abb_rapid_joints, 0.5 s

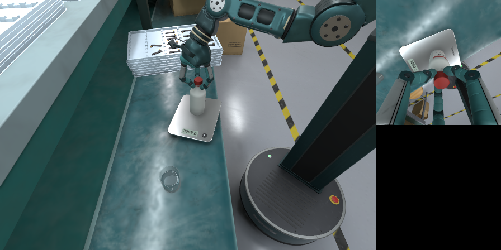R joints 69 29 68 29 -71 129, 307 -454 154, -2 0 -100, -93 36 2, 20, tips 0 -13 149, 18 10 151, -18 11 150. Torso joints 790. Camera 691 -83 584, -42 -47 -77, -71 70 -4
MoveAbsJ [68.8,29.4,68.1,29.0,-71.3,129.2], vmax, fine, tool0;
g_MoveTo 20.0;
Set_thumb [0.0,-12.6,149.4];
Set_index [18.1,10.5,151.0];
Set_middle [-18.5,10.7,150.3];
Set_torso [790.1];

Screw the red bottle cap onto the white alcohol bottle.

MoveAbsJ [66.8,27.0,68.4,19.5,-62.7,147.6], vmax, fine, tool0;
g_MoveTo 5.0;
Set_thumb [0.0,3.7,140.7];
Set_index [-7.5,-4.3,135.6];
Set_middle [6.1,-3.9,136.2];
Set_torso [788.8];
